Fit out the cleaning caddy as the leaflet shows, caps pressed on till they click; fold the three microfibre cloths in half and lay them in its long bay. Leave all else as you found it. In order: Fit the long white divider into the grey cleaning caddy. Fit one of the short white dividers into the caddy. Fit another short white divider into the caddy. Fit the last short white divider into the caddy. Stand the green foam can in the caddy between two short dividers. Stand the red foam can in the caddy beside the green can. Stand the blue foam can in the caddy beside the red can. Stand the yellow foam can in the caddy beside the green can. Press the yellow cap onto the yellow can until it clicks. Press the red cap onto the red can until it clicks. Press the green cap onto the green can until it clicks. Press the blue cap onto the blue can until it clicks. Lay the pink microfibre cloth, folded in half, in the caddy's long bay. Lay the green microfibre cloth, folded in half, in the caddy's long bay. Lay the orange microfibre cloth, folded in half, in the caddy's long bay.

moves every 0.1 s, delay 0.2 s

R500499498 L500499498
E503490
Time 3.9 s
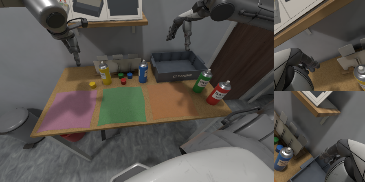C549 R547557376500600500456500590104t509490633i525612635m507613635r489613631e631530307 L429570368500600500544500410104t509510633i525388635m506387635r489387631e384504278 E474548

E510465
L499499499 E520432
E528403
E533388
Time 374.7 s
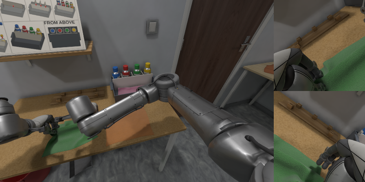C538 R440620340497600499477500597068t512509634i525593636m507593635r488594631e533567343 L395627328504600503523502403000t519450631i525437635m507442635r489445632e349533245 E485538

Lt503473485
Lt503473485
Lt503473485r500501500
Lt503473485
Lt503473485
R501504500 Lt503473485
R501510502m500499500r500499500 Lt503473485
R500513503i500499500 Lt503473485
R500512502t500501500i500500499 Lt503473485
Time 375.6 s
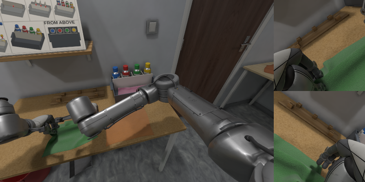C538 R440622341497600499477500597068t512509634i525593636m507594635r488594631e533569343 L395627328504600503523502403000t519450631i525437635m507442635r489446632e349533245 E485538

R501512501t500500499i500501500r500498500 Lt503473485
R501510501t500507500i500497500m500498500r500495500 Lt503473485
R500507500t500501500r500498500 Lt503473485
R501504500t501503500i500495500m500495500r500497500 Lt503473485
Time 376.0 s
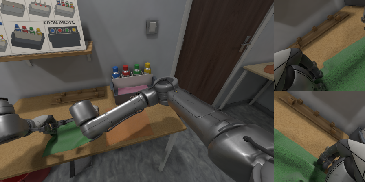C538 R439628342497600499477500597064t512512634i525592635m507592635r489590631e533572342 L395627328504600503523502403000t519450631i525437635m507442635r489446632e349533245 E485538

R501502500t500507500i500497500m500498500 Lt503473485
Rt500499500i500499500r500499500 Lt503473485
Rt500501500i500499500m500499500r500499500 Lt503473485
Rt500508499i500494499m500496499r500496500 Lt503473485
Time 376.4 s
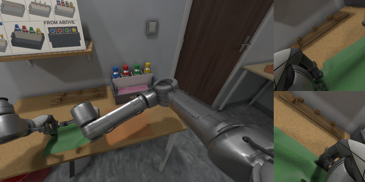C538 R439629342497600499477500597057t513516634i525588635m507589635r489589631e533573342 L395627328504600503523502403000t519450631i525437635m507442635r489446632e349533245 E485538

Rt500502500i500498500m500498500r500498500 Lt503473485
Rt501504500i500496500m500496500r500495500 Lt503473485
Rt500503500i500496500m500496500r500495500 Lt503473485
Ri500495500m500495500r500495500 Lt503473485
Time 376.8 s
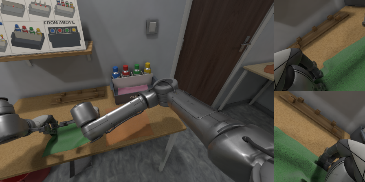C538 R439629342497600499477500597051t513518634i525585635m507586635r489586632e533573342 L395627328504600503523502403000t519450631i525437635m507442635r489446632e349533245 E485538

Ri500495500m500495500r500495500 Lt503473485
Rt500503500i500496500m500495500r500495500 Lt503473485
Ri500496500m500495500r500495500 Lt503473485
Rt500503500i500496500m500495500r500495500 Lt503473485
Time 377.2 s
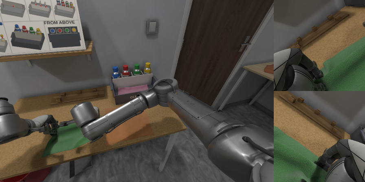C538 R439629342497600499477500597040t514523634i525578635m506579635r489578632e533573342 L395627328504600503523502403000t519450631i525437635m507442635r489446632e349533245 E485538

Rt500503500i500496500m500495500r500495500 Lt503473485
Rt501503500i500496500m500495500r500495500 Lt503473485
Rt501503500i500496500m500495500r500494500 Lt503473485
Rt501503500i500496500m500495500r500494500 Lt503473485
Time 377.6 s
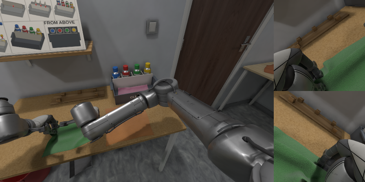C538 R439629342497600499477500597032t514525634i525574635m506573635r489573632e533573342 L395627328504600503523502403000t519450631i525437635m507442635r489446632e349533245 E485538

Rt501503500i500496500m500495500r500494500 Lt503473485
Rt501503500i500496500m500495500r500494500 Lt503473485
Rt501504500i500496500m500495500r500494500 Lt503473485
Ri500496500m500495500r500494500 Lt503473485
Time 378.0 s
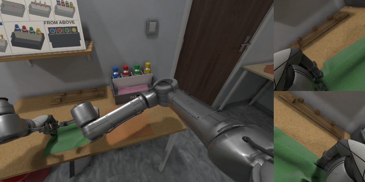C538 R439629342497600499477500597023t515529634i525569635m506567635r489565632e533573342 L395627328504600503523502403000t519450631i525437635m507442635r489446632e349533245 E485538

Rt501504500i500496500m500495500r500494500 Lt503473485
Rt501504500i500496500m500495500r500494500 Lt503473485
Ri500495500m500495500r500494500 Lt503473485
Rt501504500i500495500m500495500r500494500 Lt503473485
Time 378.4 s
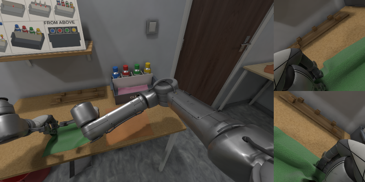C538 R439629342497600499477500597013t516533634i525564635m506561635r489558632e533573342 L395627328504600503523502403000t519450631i525437635m507442635r489446632e349533245 E485538

Rt501504500i500495500m500495500 Lt503473485
Ri500495500m500495500r500497499 Lt503473485
Rt501504501i500495500m500495500 Lt503473485
Rt501504501i500494500m500495500 Lt503473485
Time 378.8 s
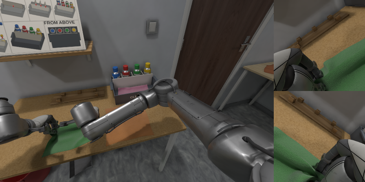C538 R439629342497600499477500597003t516537634i525558636m506555636r489552632e533573342 L395627328504600503523502403000t519450631i525437635m507442635r489446632e349533245 E485538

Rt501506500i500494499 Lt503473485
Rt501507499 Lt503473485
Rt503522493i497489496m499492496 Lt503473485
Rt505536485i495482492m499488493 Lt503473485
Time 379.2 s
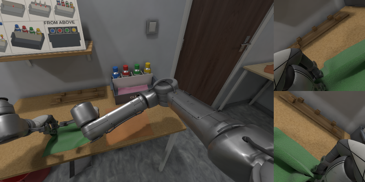C538 R439629342497600499477500597002t516536636i526555636m507554637r489551631e533573342 L395627328504600503523502403000t519450631i525437635m507442635r489446632e349533245 E485538

Rt506544478i493478489m499486491 Lt503473485
Rt506543478 Lt503473485
Rt506543479 Lt503473485
Rt506542479m501485492 Lt503473485
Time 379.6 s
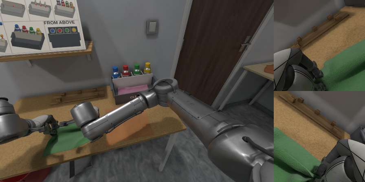C538 R439629342497600499477500597000t516538635i525554636m504554637r489551631e533573342 L395627328504600503523502403000t519450631i525437635m507442635r489446632e349533245 E485538

Rt506542479 Lt503473485
Rt506542479 Lt503473485
Rt506542479 Lt503473485
Rt506542479 Lt503473485
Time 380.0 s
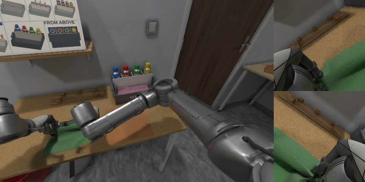C538 R439629342497600499477500597000t516539635i526553636m505555637r489551631e533573342 L395627328504600503523502403000t519450631i525437635m507442635r489446632e349533245 E485538

Rt506542479 Lt503473485
Rt506542479 Lt503473485
Rt506542479 Lt503473485
Rt506542479 Lt503473485
R501498499t506542479 L501498500t503473485
R501495499t506542479 L501495500t503473485
R502491499t506542479e501493502 L501492499500499500500t503473485
R502488499501499501500t506542479e500491502 L501489499t503473485
R501485499t506542479 L501486499500499500500t503473485
R502483499500499501500t506542479 L501484499499499500500t503473485
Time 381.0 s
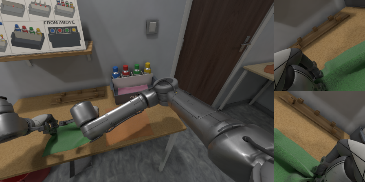C538 R439626342496600500477499597000t516539635i526553636m505555637r489551631e533571342 L395624328504600503524502403000t519450631i525437635m507442635r489446632e349532244 E485538

R502482499t506542479 L501483499499499499500t503473485
R502481499500498500500t506542479 L501482500499499499500t503473485
R502481499500498500500t506542479 L501481500500499500500t503473485
R502481500500499501500t506542479 L501481500500499500500t503473485
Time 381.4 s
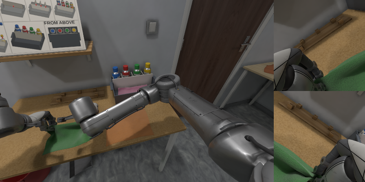C538 R440620341495600500476499597000t516539635i526553636m505555637r489551631e534567343 L395618328505600502525501403000t519450631i525437635m507442635r489446632e349529242 E485538

R502481500t506542479e501489502 L501482501t503473485
R503481500t506542479e501488502 L501483501500500499500t503473485
R503480501t506542479e502489502 L502482501t503473485
R503480501499500501500t506542479e503489502 L502482501t503473485
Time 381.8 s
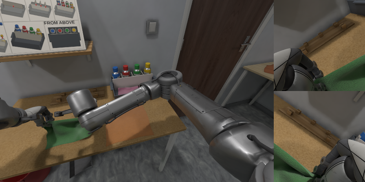C538 R440612342495600500474498597000t516539635i526553636m505555637r489551631e535562344 L395611329505600502526501404000t519450631i525437635m507442635r489446632e349526239 E485538

R503482501t506542479e504489502 L502483502t503473485
R503482503t506542479 L503484504500500499500t503473485
R504483505t506542479 L504486506t503473485
R506485507500500501500t506542479 L505487508t503473485
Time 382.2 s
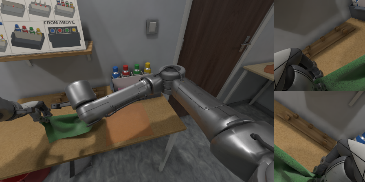C538 R441604342494600499474499597000t516539635i526553636m505555637r489551631e536557345 L395603330506600502526501403000t519450631i525437635m507442635r489446632e349524238 E485538

R507486509501500501500t506542479 L506487510501500500500t503473485
R507487511t506542479 L507487512t503473485
R507488513t506542479 L507489511t503473485
R508488513t506542479 L506489511501499501500t503473485
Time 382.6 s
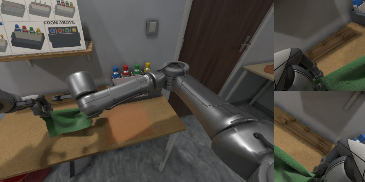C538 R443598346493600500474498597000t516539635i526553636m505555637r489551631e540554346 L397598334507600503526501404000t519450631i525437635m507442635r489446632e350523241 E485538

R508489512501500500500t506542479 L506489511t503473485
R507490510t506542479 L506490510t503473485
R506491508t506542479 L505492508t503473485e504496510
R505493506t506542479 L504494506t503473485
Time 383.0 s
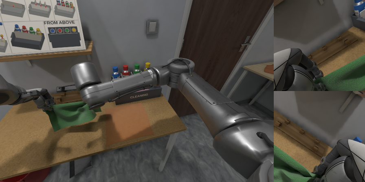C538 R445593352493600501474497597000t516539635i526553636m505555637r489551631e543551346 L400594339506600504527502404000t519450631i525437635m507442635r489446632e352521246 E485538

R504495504t506542479 L503495503t503473485
Rt506542479 L502497501t503473485
Rt506542479 Lt503473485
Rt506542479 Lt503473485
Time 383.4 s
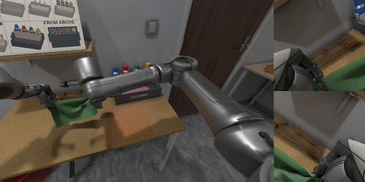C538 R447591354493600501474497597000t516539635i526553636m505555637r489551631e545550346 L401592342506600504527502404000t519450631i525437635m507442635r489446632e353520248 E485538

Rt506542479 Lt503473485
Rt506542479 Lt503473485
Rt506542479 Lt503473485
Rt506542479 Lt503473485
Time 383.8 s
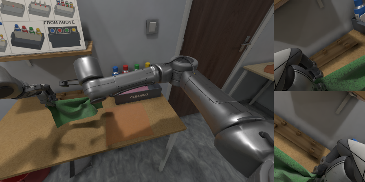C538 R447591354493600501474497597000t516539635i526553636m505555637r489551631e545550346 L401592342506600504527502404000t519450631i525437635m507442635r489446632e353520248 E485538

Rt506542479 Lt503473485
Rt506542479 Lt503473485
Rt506542479 Lt503473485
Rt506542479 Lt503473485
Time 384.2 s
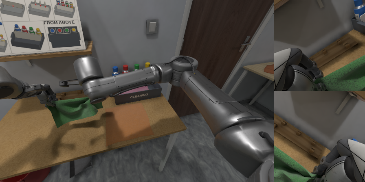C538 R447591354493600501474497597000t516539635i526553636m505555637r489551631e545550346 L401592342506600504527502404000t519450631i525437635m507442635r489446632e353520248 E485538

Rt506542479 Lt503473485
Rt506542479 Lt503473485
Rt506542479 Lt503473485
Rt506542479 Lt503473485
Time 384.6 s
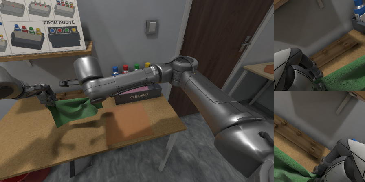C538 R447591354493600501474497597000t516539635i526553636m505555637r489551631e545550346 L401592342506600504527502404000t519450631i525437635m507442635r489446632e353520248 E485538

Rt506542479 Lt503473485
Rt506542479 Lt503473485
Rt506542479 Lt503473485
Rt506542479 Lt503473485
Rt506542479 Lt503473485
Rt506542479 Lt503473485
Rt506542479 Lt503473485
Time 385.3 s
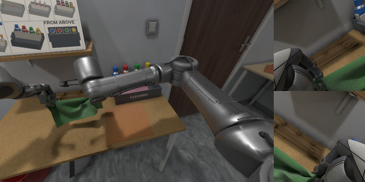C538 R447591354493600501474497597000t516539635i526553636m505555637r489551631e545550346 L401592342506600504527502404000t519450631i525437635m507442635r489446632e353520248 E485538

R503499501t506542479 Lt503473485
R506498502t506542479 L505498501t503473485
R510497504t506542479 L510497504t503473485
R516497508t506542479e515498502 L515496507t503473485
R520497510t506542479e520497502 L520496510501500500500t503473485
R523496511501500501500t506542479e524497501 L522496511t503473485
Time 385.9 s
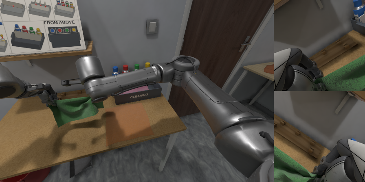C538 R451590357493600501474497597000t516539635i526554636m505555637r489551631e549550347 L405591344507600504527502404000t519450631i525437635m507442635r489446632e354520252 E485538

R524495513t506542479e525499500 L524495511t503473485
R525495513t506542479 L524495511t503473485
R525495513t506542479 L524495512t503473485
R525495513t506542479 L524495512t503473485
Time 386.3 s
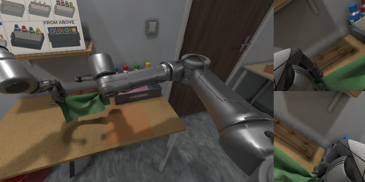C538 R460588362492600502474496597000t516539635i526553636m505555637r489551631e560549346 L414589349507600504527503404000t519450631i525437635m507442635r489446632e358519261 E485538

R525495512t506542479 L524495512t503473485
R524495512t506542479 L524496511501500501500t503473485
R524495513t506542479 L523496511t503473485
R524496513t506542479 L523495511t503473485e516497522
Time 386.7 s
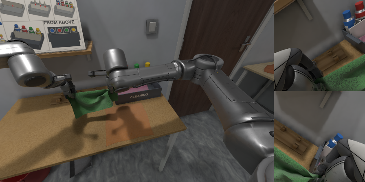C538 R469587367492600502474496597000t516539635i526553636m505555637r489551631e570548345 L423588354506600505527503404000t519450631i525437635m507442635r489446632e364518271 E485538

R524496513501500500500t506542479 L523495511t503473485e517496521
R525495513t506542479 L523495512t503473485
R525495512t506542479e523494493 L523495512501500500500t503473485
R525496512t506542479 L523495511t503473485
